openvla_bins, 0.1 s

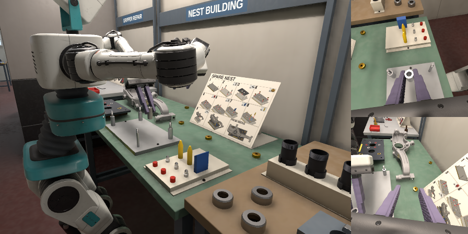R 25 -139 982, -20 34 92, 97 -8 24, 50. L -109 -28 938, 34 91 -23, -83 17 -53, 20. Base. Camera 384, 0 -95 -30

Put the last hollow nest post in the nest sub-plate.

128 128 128 128 128 128 99 119 133 113 128 137 131 0 128 128 128
